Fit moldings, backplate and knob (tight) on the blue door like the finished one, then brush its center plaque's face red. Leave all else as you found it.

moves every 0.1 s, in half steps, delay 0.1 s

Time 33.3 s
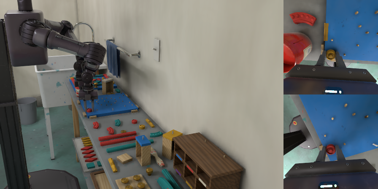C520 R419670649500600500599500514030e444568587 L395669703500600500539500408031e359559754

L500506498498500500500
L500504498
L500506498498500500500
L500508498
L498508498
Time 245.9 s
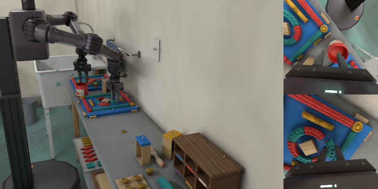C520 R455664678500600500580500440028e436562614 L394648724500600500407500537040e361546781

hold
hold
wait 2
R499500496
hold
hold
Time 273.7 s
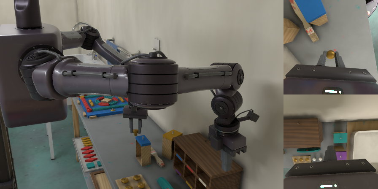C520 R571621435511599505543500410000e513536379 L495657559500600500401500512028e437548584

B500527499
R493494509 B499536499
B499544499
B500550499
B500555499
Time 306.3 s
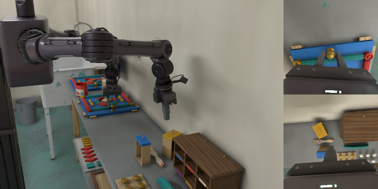C520 R530621521511599505542500409000e471536466 L454665655500600500407500462036e388566674

L498498498500396500500
L498500498500398500500e499510496
L498500500500402500465
L498498500500424500500
L498500498500452500500
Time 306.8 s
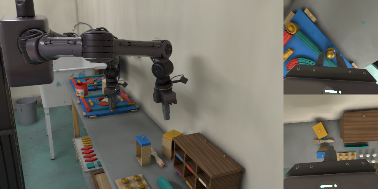C520 R530621521511599505542500409000e471536466 L454665655500600500476500403036e387569674

L498500498500478500500
hold
hold
hold
hold
L498498500500542500500
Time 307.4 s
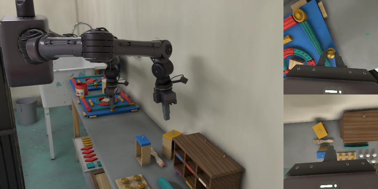C520 R530621521511599505542500409000e471536466 L454665655500600500491500400028e387570673

L498498500500586500500
L498498498500602500500
L498498498500602500500
L498498498500602500500e516482500
L498498498500602500500
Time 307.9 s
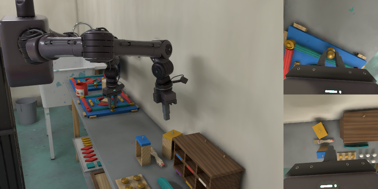C520 R530621521511599505542500409000e471536466 L454665655500600500422500437028e388567674

L498498498500602500500
L498498498500604500500
L498498498500604500500
L498498498500602500500e518482497
L496498499500602500500
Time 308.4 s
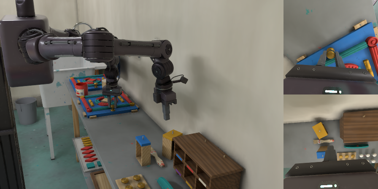C520 R530621521511599505542500409000e471536466 L454665655500600500408500539028e390561675

L496498499500602500500
L496498499500602500500
L496498499500602500500
L496498499500604500500e521482495
L496498499502604500500
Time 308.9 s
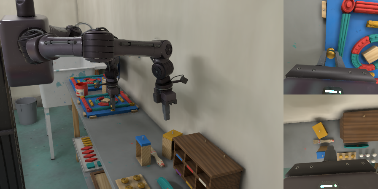C520 R530621521511599505542500409000e471536466 L454665655500600500480501598028e393557675

L496498499502602500500
L496498499500602500500
L496498501500602500500
L496498501502602500500e519476493
L496498501502602500500
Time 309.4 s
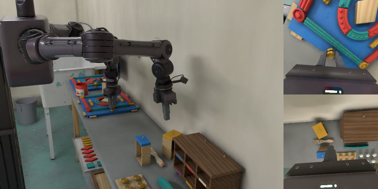C520 R530621521511599505542500409000e471536466 L454665655500600499563500578028e395553674

L496498501502598500500
L496498501502576500500
L496498501500548500500
L496498501500524500500
L498498500500496500500
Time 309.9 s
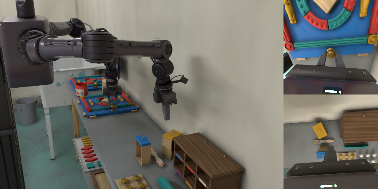C520 R530621521511599505542500409000e471536466 L454665654500600500598500522028e398548673

hold
hold
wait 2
L496498501500508500500
L496498501500518500500
L498498500500530500500
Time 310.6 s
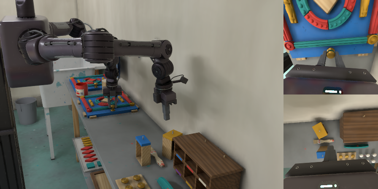C520 R530621521511599505542500409000e471536466 L454665654500600500598500521028e398548673

L498498500500536500500
L498498500500536500500
L498498498500536500500
L498498498500530500500
L498498498500522500500
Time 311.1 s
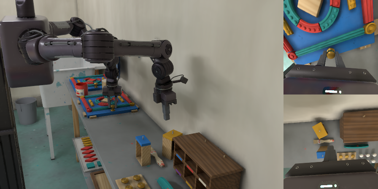C520 R530621521511599505542500409000e471536466 L454665655500600500600500491028e400546672

L498498500500512500500
hold
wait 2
L498498500500502500510
L498498500500502498507
hold
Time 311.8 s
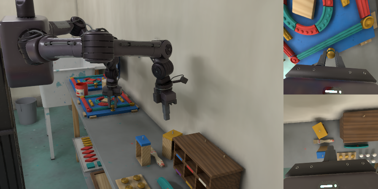C520 R530621521511599505542500409000e471536466 L454665654500600500599500484028e400545672

hold
R496502501 L496494501
R493522507 L496468499500498500500
R488546516 L491438491500492500500
R481570523 L476426471500472500500
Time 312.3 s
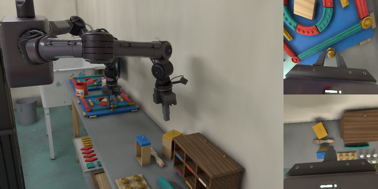C520 R529624522511599505542500409000e472538467 L454660654500600500599499485035e397542674

R478586530500502500500 L458428452500452500500
R476594530 L449436443500442502500e464494515
R478594530 L447442441500438502500e468504513
R480592529502502498500e516536538 L447444441500436500500e471498510
R480586529 L448444439498436500500e482486505
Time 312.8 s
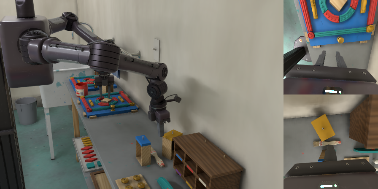C520 R524649530511599504541500409000e476548475 L442642641500600500594500533035e386539678

R481570523 L448446439498438500500e490478501
R486550514 L451448441500440500500e498480498
R493524507 L458456452500450502500e504486497
L469468466498464502500e502490498
L483484482498480500500
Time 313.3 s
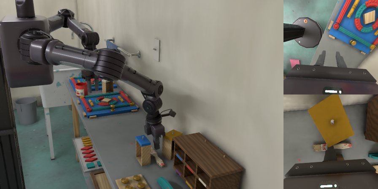C520 R521664534511599505540500408000e477554479 L430629627501600500567499574035e384535678

hold
hold
hold
hold
hold
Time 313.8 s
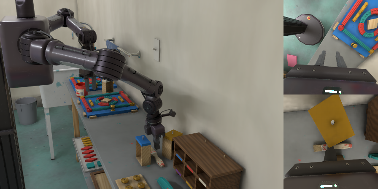C520 R521664535511599505540500408000e477554479 L429627625501600499561500579035e384534678

R498498498 L498500498
R500498498 L500500498
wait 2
L498498498
hold
R497508494500502500500
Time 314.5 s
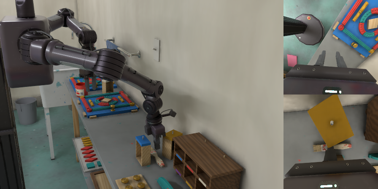C520 R521664534511599505540500408000e477554479 L429627624501600499561500579035e384534678

R500528488
R502538486500502500500
R499534492500502500500
R498520498
R498508500
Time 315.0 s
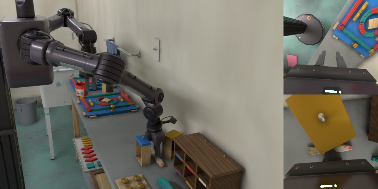C520 R522671532512599505538500408000e477557480 L429627624501600499561500579035e384534678

R494508503
R491508509
R490506516
R489506518
R486506516
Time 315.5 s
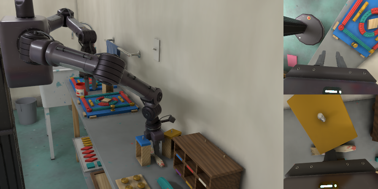C520 R521671535513599506538500408000e477558481 L429627624501600499561500579035e384534678

R484506516
R485506518
R487508520
R489508520
R488506516
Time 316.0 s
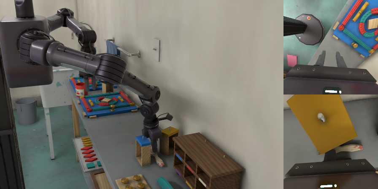C520 R519671541513599506538500408000e478559484 L429627624501600499561500579035e384534678

R486506514e506502525
R484506516
R487508520
R489508520
R486506516
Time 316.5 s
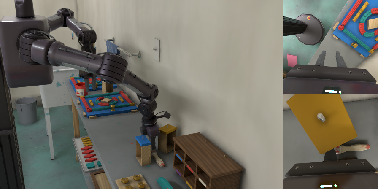C520 R516671547513599506538500408000e479559489 L429627624501600499561500579035e384534678

R484506516
R488506512
R493508505
hold
hold
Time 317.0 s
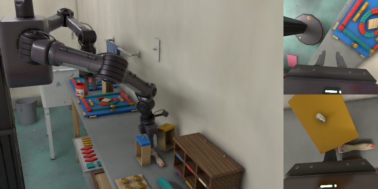C520 R514671550513599506538500408000e479560490 L429627624501600499561500579035e384534678

R499476494
R504450485
R513456468
R513482454e496486476
R507496467e499492490
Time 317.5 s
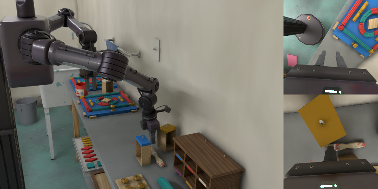C520 R517664545512599505538500408000e479556486 L429627624501600499561500579035e384534678

hold
hold
hold
hold
R498498498
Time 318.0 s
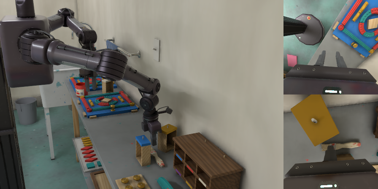C520 R517664543511599505539500408000e479555484 L429627624501600499561500579035e384534678

R504496483
R514494457500498500500
R520504446500496500500
R517528453
R510540470
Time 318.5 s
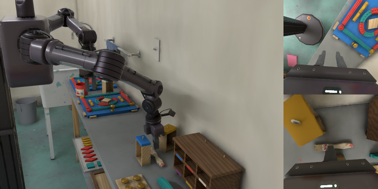C520 R521666533511599505540500408000e477555479 L429627624501600499561500579035e384534678

R504536487
R498524500
R496510501
R495502505
R492502511
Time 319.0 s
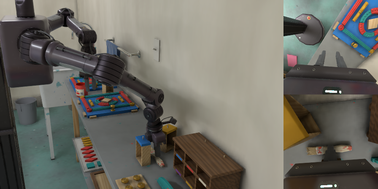C520 R522671532511599505540500408000e477558480 L429627624501600499561500579035e384534678

R489502520e507500519
R487502522
R487502520
R489502520
R489502518
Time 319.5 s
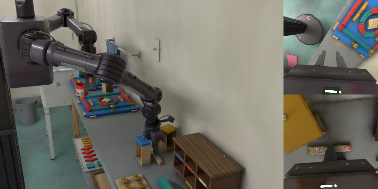C520 R520671537511599505540500408000e478558483 L429627624501600499561500579035e384534678

R489502518
R487502518
R487502520
R487502520
R487502520
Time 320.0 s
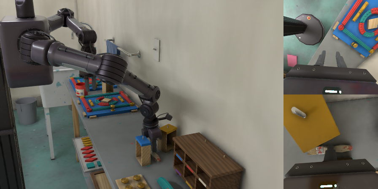C520 R517671542511599505540500408000e478559485 L429627624501600499561500579035e384534678

R487502520
R487502522
R487502522
R487502520
R488502516
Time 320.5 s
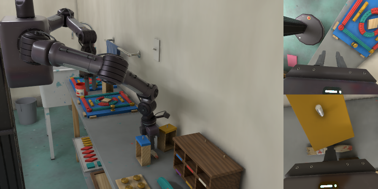C520 R515671548512599505540500408000e479560489 L429627624501600499561500579035e384534678

hold
hold
hold
R499472496e504478499
R502446488e501468482
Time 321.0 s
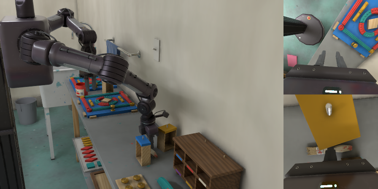C520 R514669549511599505540500408000e479558489 L429627624501600499561500579035e384534678

R512454470e498476474
R516482455
R511496468
R504500487
hold
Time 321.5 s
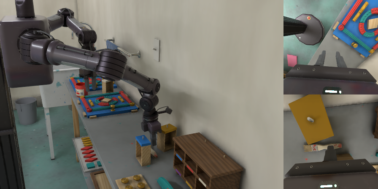C520 R517663542511599505540500408000e478555483 L429627624501600499561500579035e384534678

hold
hold
hold
R498464498500498500500
R498430500500494500540
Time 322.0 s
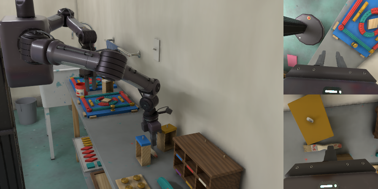C520 R517663542511599505540500409000e478555483 L429627624501600499561500579035e384534678

R495414509502478498540
R490422516502460498540
R487462520501446496540e502474500
R487504522503438495538e503490508
R485524524504436497500e504504514
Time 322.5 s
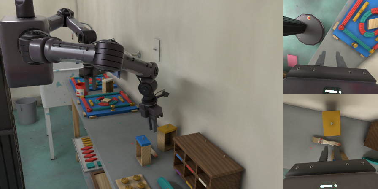C520 R515648546511599511573500432032e478546478 L429627624501600499561500579035e384534678

R487528524506436497500e504506514
R485530522506436497500
R483526523506436497500
R483526523506436499500
R483528523506436499500
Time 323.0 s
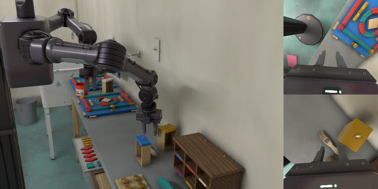C520 R512655552504598520598500480041e478547481 L429627624501600499561500579035e384534678

R483528523506436499500e510508537
R483526521506438501500e508504541
R486520516506448501500
R490514512504462499500
R493506505502480500500
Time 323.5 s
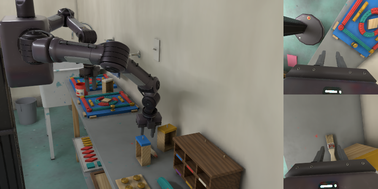C520 R508662558490597524593500537041e481549491 L429627624501600499561500579035e384534678

hold
hold
R500472500498508498500
R502446500493514497500
R504428499493516497500
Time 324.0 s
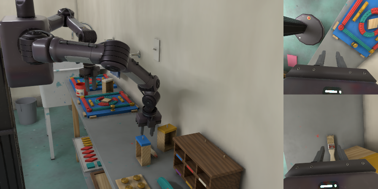C520 R508659558491597523593500536041e481548490 L429627624501600499561500579035e384534678

R504424497491520497531
R514426498490532498500
R524436496488544498500
R536460495488556500500
R546482495490564501500
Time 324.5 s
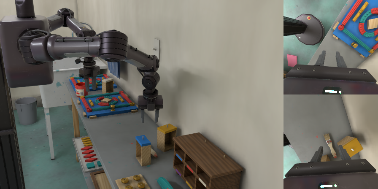C520 R514640557500599514600500500067e480539489 L429627624501600499561500579035e384534678

R547498493488568502500
R547502493488568502500
R547500493490568503500e506514554
R545500493491566505500e505514562
R540500494493558505500e503514560
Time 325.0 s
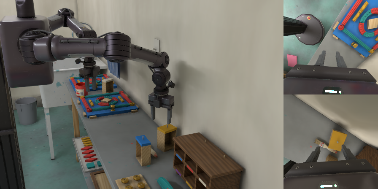C520 R527640556502600504583500444072e482542497 L429627624501600499561500579035e384534678

R530500496495546505500
R516498496496526503500
hold
R497498496500502498500
hold
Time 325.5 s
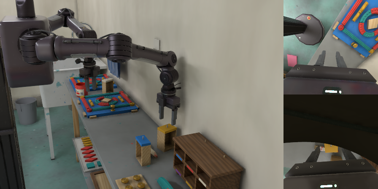C520 R532640555500600500564500423072e482545506 L429627624501600499561500579035e384534678

hold
R498520500
R498542500
R498552498500502500500
R498548498
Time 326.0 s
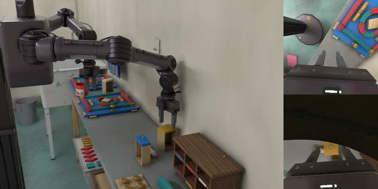C520 R532646555500600500564500423072e482547508 L429627624501600499561500579035e384534678

R496546499500502500500
R495540497
R496524499
R498506498
hold
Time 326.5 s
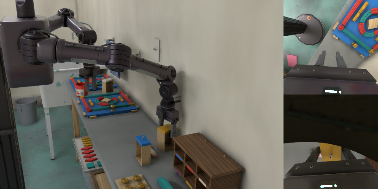C520 R532656555500600500563500422072e481555511 L429627624501600499561500579035e384534678

R498498498500500500477
hold
hold
hold
hold
hold
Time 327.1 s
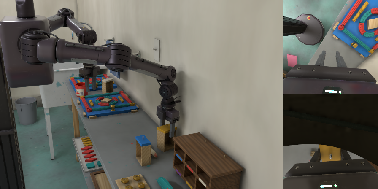C520 R532656555500600500563500422054e481555512 L429627624501600499561500579035e384534678

hold
R495498497502500500492
hold
hold
hold
hold
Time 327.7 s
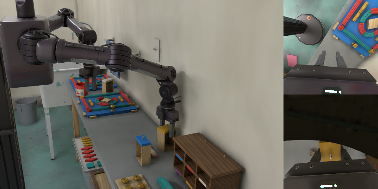C520 R532656555500600500563500422054e481555510 L429627624501600499561500579035e384534678

hold
R498490498
R499484494
R505486479498498500500
R509490462498494500500
R513494452500492500500
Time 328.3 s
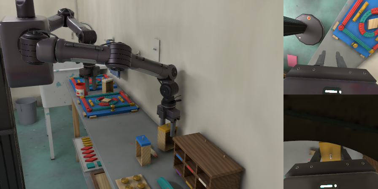C520 R534654551500600499564500423054e481553508 L429627624501600499561500579035e384534678

R514498447502492500500
R513500450500492500500
R510500458500492500500
R506504475
R500506488500498498500
